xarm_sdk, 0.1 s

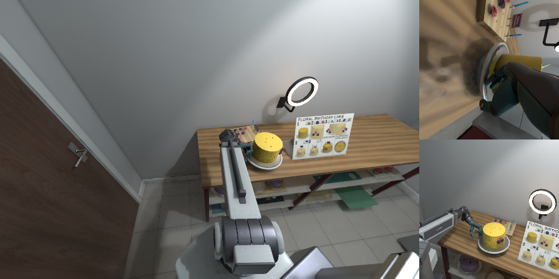R 399 -345 926, -69 -11 -72, 35 -92 -20, 35, tips 15 23 122, 24 72 123, 6 73 123, -8 31 78, -18 32 70. Base. Camera 25 132 1655, 62 -33 -71, -47 -88 0
arm.set_servo_cartesian([399.4, -344.8, 926.1, -164.7, 42.0, 31.3])
arm.set_gripper_position(320)
arm.move_thumb(14.5, 22.7, 121.9)
arm.move_index(23.7, 72.4, 123.2)
arm.move_middle(6.1, 73.1, 123.0)
arm.move_ring(-8.5, 31.5, 78.4)
arm.move_little(-18.1, 32.5, 70.2)
base.move(0.0, 0.0, 0.0)

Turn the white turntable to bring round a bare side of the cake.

arm.set_servo_cartesian([400.4, -345.2, 925.3, -164.7, 41.9, 31.0])
arm.set_gripper_position(322)
arm.move_thumb(14.5, 22.5, 121.9)
arm.move_index(24.4, 73.4, 123.3)
arm.move_middle(6.1, 72.7, 123.0)
arm.move_ring(-8.6, 30.7, 77.6)
arm.move_little(-17.6, 32.0, 70.2)
base.move(0.1, 0.0, 0.0)
